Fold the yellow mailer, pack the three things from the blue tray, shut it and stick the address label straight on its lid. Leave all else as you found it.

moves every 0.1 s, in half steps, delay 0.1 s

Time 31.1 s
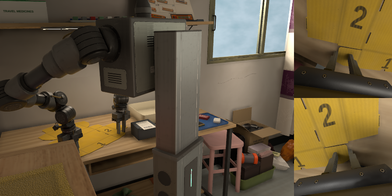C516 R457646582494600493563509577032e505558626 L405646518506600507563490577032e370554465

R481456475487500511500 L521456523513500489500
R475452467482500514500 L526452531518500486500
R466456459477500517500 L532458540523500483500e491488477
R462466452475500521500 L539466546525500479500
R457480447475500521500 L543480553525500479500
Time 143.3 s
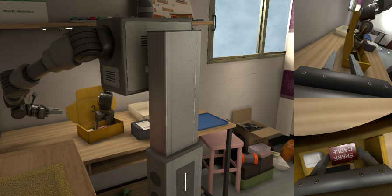C516 R428646598481595524578500563086e497561604 L374607574576526560562498422038e364549489

hold
R502494499
R502486499500500502500
R505464495495496505500
R511438488491492510500
R518414486489484514500e547472552
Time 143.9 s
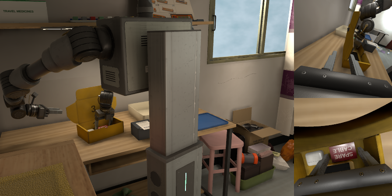C516 R428641597478595521577504564086e501560609 L374607574576525560562498422038e364549489

R526402484486476517500e562464562
R535408492487464520496
R546432505494450519500
R557456521502436517493
R566476534508424518500
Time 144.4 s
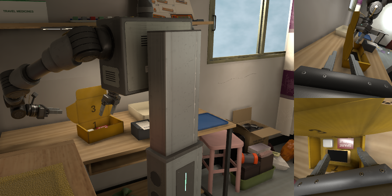C516 R439619597458591501544520588079e524552624 L374607574576525560562498422038e364549489

R571488539512418519500
R572490541514416520500
R573490540514416520495
R571492539514418520500e579462514
R559490547509426525500
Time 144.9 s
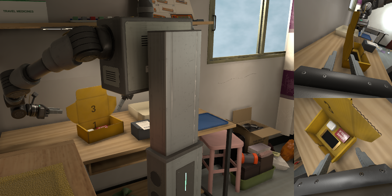C516 R459616607451584475468509594074e552545630 L374607574576526560562498422038e364549489

R536484556501440531500
R503480564486458542500
R465474578471478553500
R442472583463492555500
R433474575462498551500
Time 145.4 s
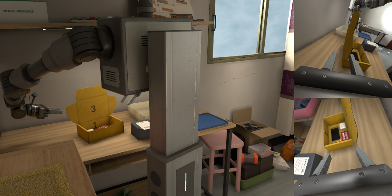C516 R458611624437559449438501578074e552546630 L374607574576526560563498422038e364549489

R436478561466500541500e392516489
R452486538475502527500e409512487
R471492520486500515500e437512487
R488498506e471508491
hold
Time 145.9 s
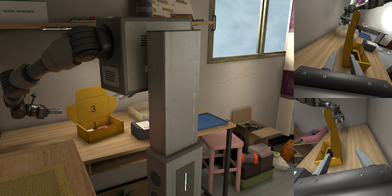C516 R446607636425526439437502577074e531549628 L374608574576526560562498422038e364549489

R502500500500502500500
R500502500
hold
R495498497 L506500501
R490498489 L516500504
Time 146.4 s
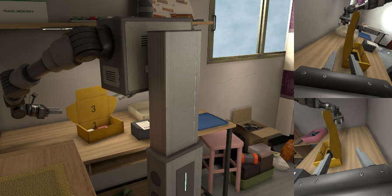C516 R446607636425526439438502578074e532549628 L374607574576526560562498422038e364549489

R485498484501500502500 L521498507501500502500
R485500486 L521498509
R488500489 L515498508
R493500488 L513500505
R497500485 L515500499
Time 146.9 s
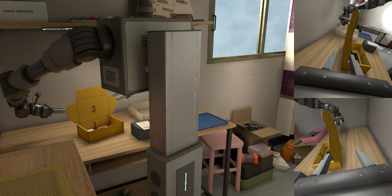C516 R442607632425526439437500578074e532550627 L378607576575526560562500422038e364550487

R503500480 L520500492
R505500470 L527500488
R508500465 L532500487
R505500460500500500500 L536500486
R502500457 L542500487500498500500
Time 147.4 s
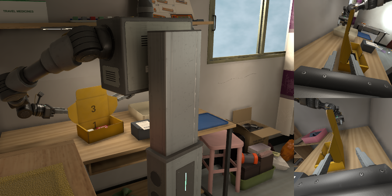C516 R445607627425526439437501578074e540552627 L383607572576526560562500422038e362551480

R498500454 L545502490500496500500
R492500455 L546502496500494500500
R490500465 L537500498500494498500
R496500483 L520498501
L504500499500498500500
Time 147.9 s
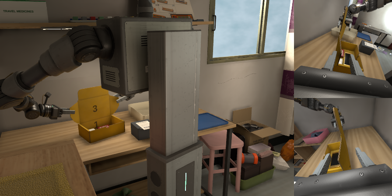C516 R444606616425526439437501578074e546556625 L394607571573526563565499424038e363556471

L500500500
hold
R509500506502500500500 L493500496502502500500
R528504523505502503500 L480502489505508503500
R540504538505502505500 L468502486505510505500
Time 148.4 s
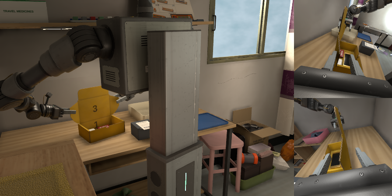C516 R445607617425526440437500578074e548556626 L393607570574525563565500424038e363555472

R543504547 L463500489
R527500551 L463500500
R497498547 L466500515
R476498533 L476498525
R475500519 L488500524
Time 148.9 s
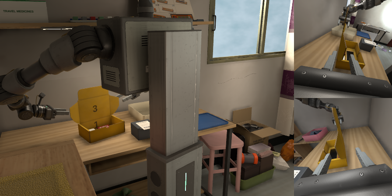C516 R451607629424525441438497578074e543552628 L383607570575526560562503421038e362551479

R482500506 L500498518
R486498497 L507498512
R489498493 L512498509
R492500492 L511500507
R493500494 L505502503
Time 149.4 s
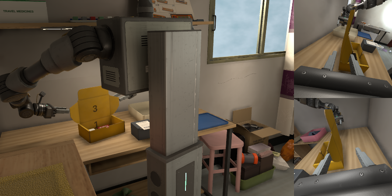C516 R446607630424526441438497578074e539552627 L384607574575526560562503421038e363552482

R495500497 L503502503
hold
hold
hold
R500502490499502498500 L508502500498500500500
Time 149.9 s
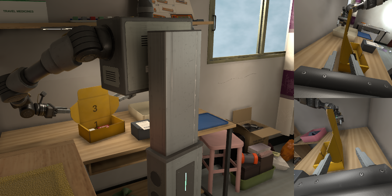C516 R446607630424526440438497578074e539552627 L384607575576526560562503421038e363552482

R503502480497500497500 L515502497497500497500
R504502472 L522502493
R502502472 L525502491
R501502469 L528502492500498500500
R497500469 L532500495500494500500
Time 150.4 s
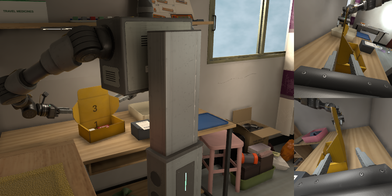C516 R447607623424526440438499578074e545554626 L390607573576526560562501421038e363554478

R495500468 L531500497500494500500
R492500472 L531500499500494500500
R494500480 L518500500
hold
hold
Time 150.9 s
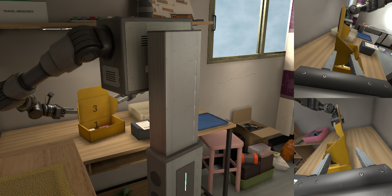C516 R446607618424526440438499578074e547557625 L395607572573526563565501424038e364557472

hold
R491500486 L518500504500496500500
R484500472 L535500510500494500500
R478500470500502498500 L538500515500494500500
R476502478503502497496 L527500518502494500500
R472502481506500493500 L513500515
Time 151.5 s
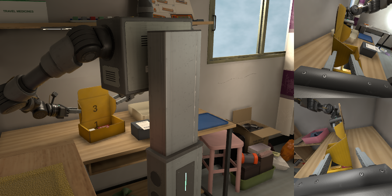C516 R442607613424527440438499579074e547559624 L401607575571526566568501426038e366560471

R467504482509500490486 L500500510
R463504481509500490500
R461504481509500490483
R465504482509502488500
R469502485509500488483
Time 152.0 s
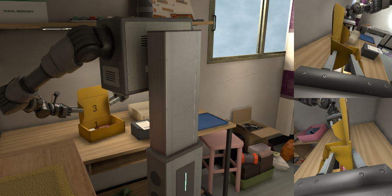C516 R434608608427537443438499578040e539557624 L402607577570526566568501427038e366561472

R477502493509500490500 L502500500
R484502498509500490485
R489502504
R493502503500500498494
R500502500500500500488
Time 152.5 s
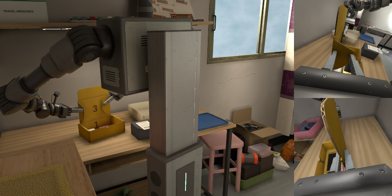C516 R429609607431547445438499578010e534555625 L402607576570526566568501427038e366561472

R503502497
hold
hold
hold
R504502493507502504500 L505502495504500507500
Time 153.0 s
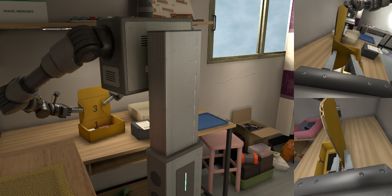C516 R429609607431547445438499578009e535555625 L402607576570526566568501427038e366561472

R509502486514502511500 L511506488510500517500
R518506477526500520500 L518514475518498529500
R521510470536500529500 L524520469526498539500e498502448
R524516467541500534500e570530483 L527530465533496545500e503508443
R526522467545500537500e567532477 L526534467536494547500
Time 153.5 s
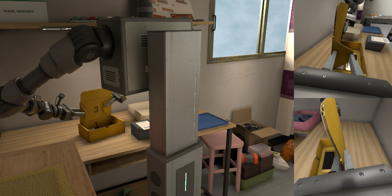C516 R433610601421544458442466574009e548560623 L406612570561531573565534432038e366561461

R526526469545500535500 L525540471536492547500
R523528471544500533500 L520540476535490545500
R520528476538500529500 L517540481530490538500
R515526481529500523500 L509530488524492530511
R509516490515500514500 L502514490512496519500
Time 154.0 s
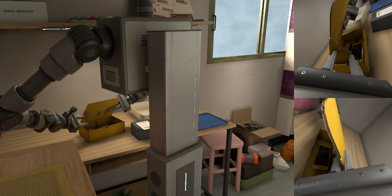C516 R439616595409532473458426553009e560569615 L411621564543528586549573452038e372569450

R503508495505500505500 L494496490496500509522
R503508497505500505500 L486480489473502500500
R503510495508500508500 L485470486455502492515
R505512495510500509500 L489462487437498479500
R505514495512500511500 L493456488422494472511
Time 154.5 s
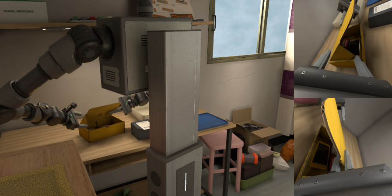C516 R439618593408529475463420546009e562572613 L409616561545549575551555433071e365558452

R505514495510500511500 L500450492416490472500
R503510497506500508500 L513450499418488483508e467426617
R502506499 L540452515424490509500
L562454533432494536500
L577464549446496549500e556404743
